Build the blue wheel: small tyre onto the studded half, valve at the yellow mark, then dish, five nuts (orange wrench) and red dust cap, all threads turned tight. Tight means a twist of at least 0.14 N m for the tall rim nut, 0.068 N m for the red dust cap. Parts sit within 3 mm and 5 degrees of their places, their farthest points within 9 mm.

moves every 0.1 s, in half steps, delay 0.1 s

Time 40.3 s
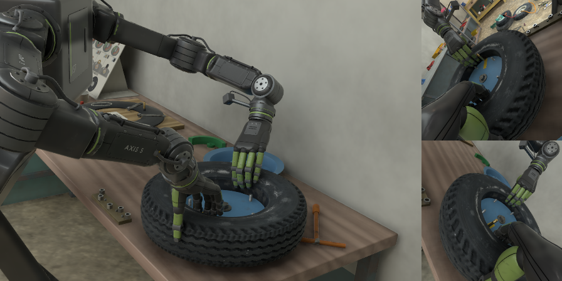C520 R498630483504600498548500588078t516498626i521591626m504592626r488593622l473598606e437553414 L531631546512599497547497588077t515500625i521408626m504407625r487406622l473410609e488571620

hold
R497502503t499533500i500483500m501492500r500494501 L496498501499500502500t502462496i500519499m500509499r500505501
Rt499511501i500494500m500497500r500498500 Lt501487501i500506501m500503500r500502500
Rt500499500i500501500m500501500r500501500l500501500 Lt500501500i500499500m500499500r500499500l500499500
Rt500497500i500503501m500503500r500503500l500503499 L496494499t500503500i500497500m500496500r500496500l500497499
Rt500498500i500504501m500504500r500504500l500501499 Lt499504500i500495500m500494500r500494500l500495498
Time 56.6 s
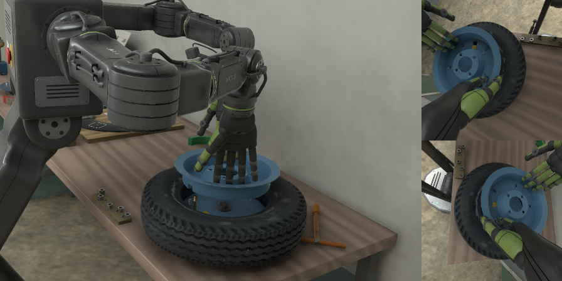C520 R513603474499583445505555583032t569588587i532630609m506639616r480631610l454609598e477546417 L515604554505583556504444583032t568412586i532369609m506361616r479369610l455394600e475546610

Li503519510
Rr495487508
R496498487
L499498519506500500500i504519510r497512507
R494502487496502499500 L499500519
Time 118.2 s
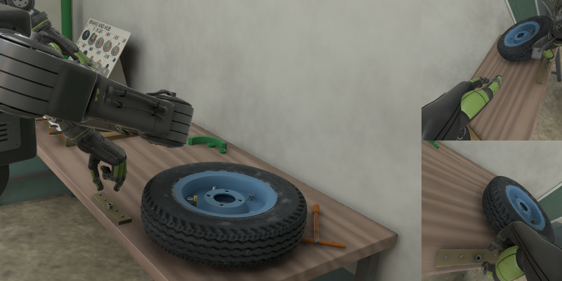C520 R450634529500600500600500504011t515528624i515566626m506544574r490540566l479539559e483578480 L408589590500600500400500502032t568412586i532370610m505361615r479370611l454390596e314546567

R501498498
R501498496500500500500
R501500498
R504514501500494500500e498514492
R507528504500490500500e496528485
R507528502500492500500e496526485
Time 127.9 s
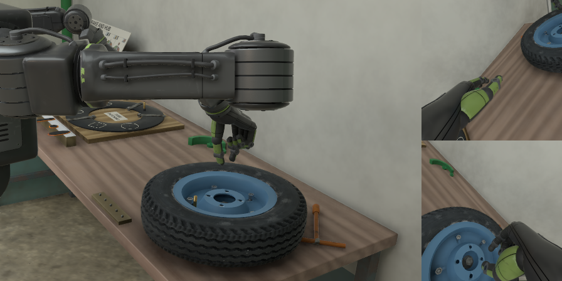C520 R517603510501600500568500573010t515529625i515565625m506543574r490540566l478539559e516538418 L447598593500600500403500475032t568412586i532370610m505361615r479370611l454390596e348556580

R519472426500462500500 L598520508502480499500
R519472428499464498500 L596518508502480499500
R519472426500464500500 L594520509502480499500
R519472426498462501500 L587518507502482499500e595502482
R519472428498462499500 L553510504502488499500
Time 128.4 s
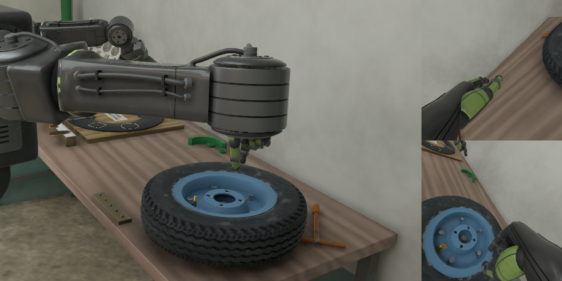C520 R522597490500600500540500592010t515529625i515565625m506543574r490540566l478539559e509538392 L474604595499600499409499458032t568412586i532370610m505361615r479370611l454390596e375561579

R519472428499462498500 L518502503
R515472427500460500500
R513474434498464501500
R507482459500476500500
R502494485
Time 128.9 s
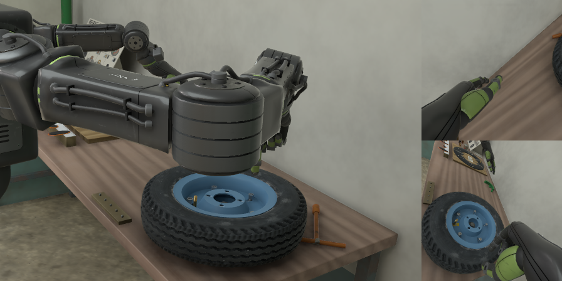C520 R526590471500600500506500600010t515529625i515565625m506543574r490540566l478539559e501542376 L480606596500600500412500453032t568412586i532370610m505361615r479370611l454390596e382560578

hold
R498498501498500499500
hold
R496496501
hold
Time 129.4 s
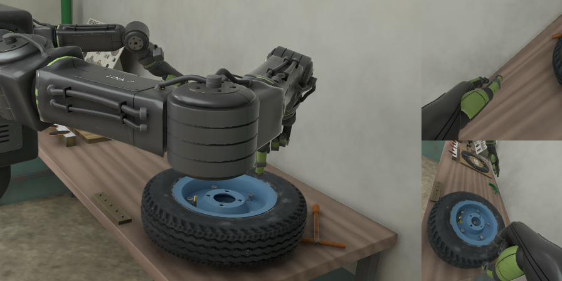C520 R527589469500600500502500600010t515529625i515565625m506543574r490540566l478539559e500542376 L481606596500600500412500453032t568412586i532370610m505361615r479370611l454390596e383560578

hold
R496498501 L496498501
R494498502 L497498503
hold
L496498501499500498500
hold
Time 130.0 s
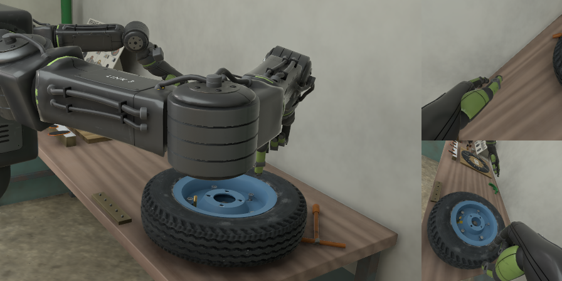C520 R527589469500600500502500600010t515529625i515565625m506543574r490540566l478539559e500542376 L481606596499600500412500453032t568412586i532370610m505361615r479370611l454390596e382560578

hold
Lt501501501i500501500
Lt506516510i498505504m500504502r501505503l500501500
Lt499548529i495513509m501514506r504536512l504515507
Lt471577537i493519513m501520509r509577494l514548506
Lt446581526i494514509m501526507r510581460l523567479
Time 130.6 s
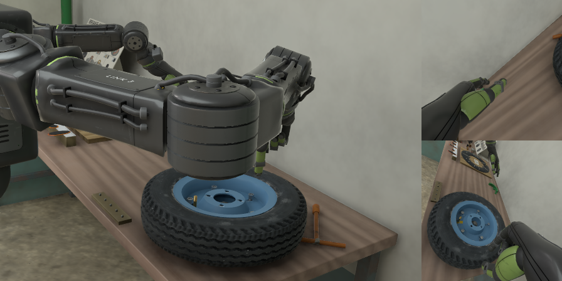C520 R527589469500600500502500600010t515529625i515565625m506543574r490540566l478539559e500542376 L480606596500600500412500453043t573429598i530375614m506366618r480380616l455394598e382561578

Lt453556510i496512506m500520504r507550446l519553459
Lt469529498l513522461
Lr500501486l504501482
Lt494504499r500500496l502500494
Rt502501500i500502501 Lr500500498l501499497
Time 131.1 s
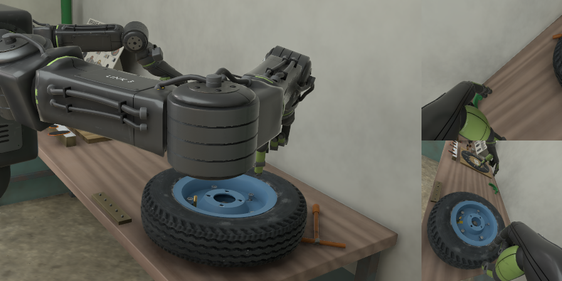C520 R527589469500600500502500600010t515529625i515565625m506543574r490540566l478539559e500542376 L480606596500600500412500453096t518511624i524394624m506394625r490460568l478462563e382561578

Rt522511498i499518501m500498509r500499503l500500501 Ll500500498
Rt544529487i500547494m498522541r499503524l501498509 Lt499500500
Rt547546471i507565480m495572548r495537551l494516537 Ll500500499
Rt527556459i510554475m496604519r493590538l484557541
Rt500550459m500584491r494596509l479582515
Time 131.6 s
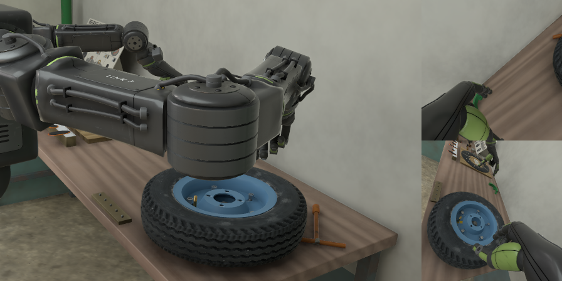C520 R527589469500600500502500600018t558554614i516610621m504564617r489544594l480538573e500542376 L480606596500600500412500453096t515512623i524394624m506394625r490460566l479461560e382560578

Rt487531475i506511490l485565492
Rt489512491i502502499l494527486
Rt496497504i497485513m501486509r500499500l498505495
Rt496482512i491453526m500441517r501467515l501486508
Rt488468513i493423523m501406490r505419504l509451512
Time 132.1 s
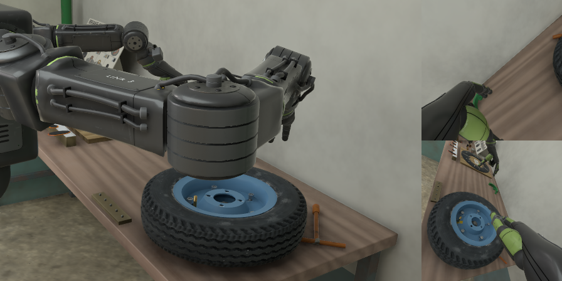C520 R527589469500600500502500600024t558602576i525636605m504645611r483638604l458617591e500542376 L480606596500600500412500453096t515512623i524394624m506394625r490460566l479461560e382560578

Rt475458505i496430510m502417456r506412469l518426486
Rt471460495i499457499m502456451r505439448l516440462
Rr502479462l513473459
Rt487485495i500494498r501497487l505496479
Rt494495498m500500498r501500494l501500493
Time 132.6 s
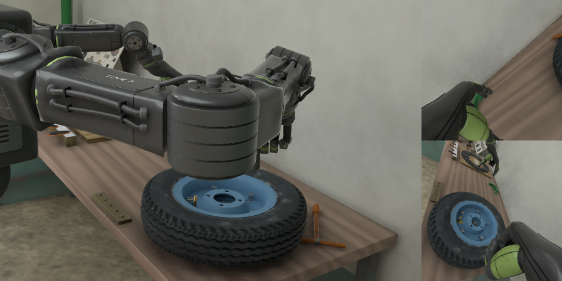C520 R527589469500600500502500600000t530551584i517550625m506544577r490540572l477539566e500542376 L480606596500600500412500453096t515512623i524394624m506394625r490460566l479461560e382560578

Rt498498498l500500498 B501500498
Rt499499499i500501500r500500496 B503501491
B506502479
Ri500502501 B510503466
Rt499501500i500502501 B514504455
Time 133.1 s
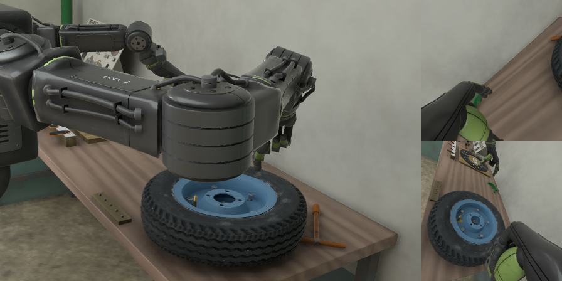C520 R527589466500600500505500600000t523543581i518546624m506544575r490540566l478539560e499542374 L485606595500600500410500456096t515512623i524394624m506394625r490460566l479461560e386561579

Rt499501500 B517505445
B520506437
B522507429
B524507425
B524506422
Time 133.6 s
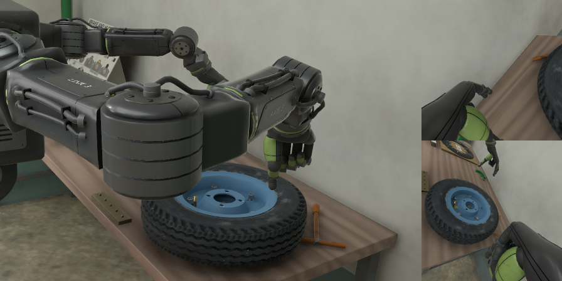C520 R532589446500600500526500597000t521544581i518548625m506544575r490540566l478539560e484542362 L517606581500600500403500476096t515512623i524394624m506394625r490460566l479461560e417561586

B524506422
B524506424
B523506427
B520506434
B518505441
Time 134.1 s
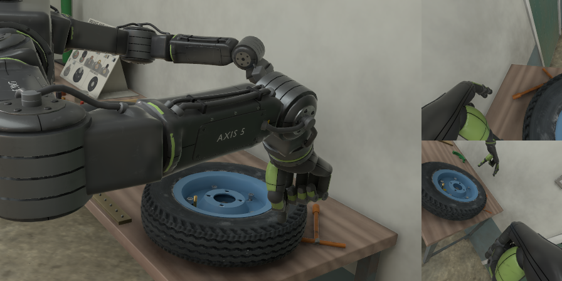C520 R531589418500600500552500585000t521544581i518548625m506544575r490540566l478539560e461542350 L555606551500600500400500504096t515512623i524394624m506394625r490460566l479461560e461560584

B515505451
B512504462
B508503473
B505501485
hold
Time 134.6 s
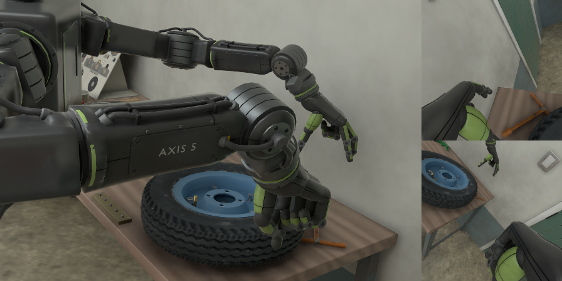C520 R527589402500600500566500575000t521544581i518548625m506544575r490540566l478539560e446542347 L573606529500600500402500521096t515512623i524394624m506394625r490460566l479461560e485560578

hold
hold
L499498502
hold
hold
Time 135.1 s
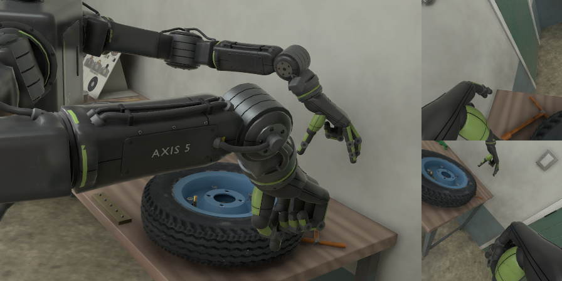C520 R526589401500600500566500575000t521544581i518548625m506544575r490540566l478539560e445542347 L573606527500600500402500522096t515512623i524394624m506394625r490460566l479461560e486560577

R499498502
hold
hold
L499506502t500488501i500515501m500512500
L499514502
L498520501t500487501i500513500m500512500
